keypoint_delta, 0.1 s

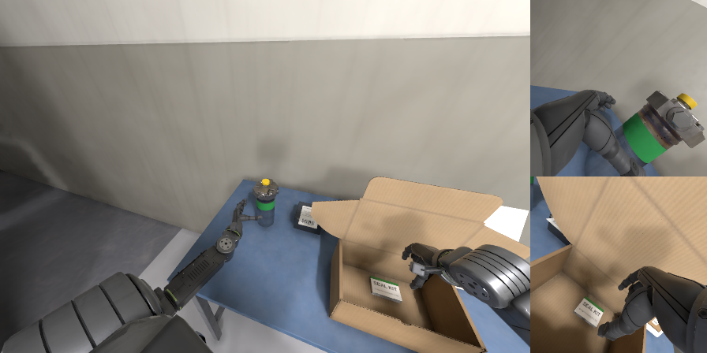R 370 456 235, 0 100 1, 33 -1 94, 43, tips 13 1 105, 13 77 106, 5 36 62, -8 34 55, -18 33 50. L -52 537 537, 81 0 59, 59 0 -81, 81, tips 13 19 99, 17 -98 99, 3 -98 100, -10 -99 97, -24 -96 80. Base. Head 35 35. Camera 659, 0 57 82, 100 0 0

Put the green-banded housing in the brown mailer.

R501500500t500499500i500500500m500500499r500500500l500500499 L524500518t500500500l500500499
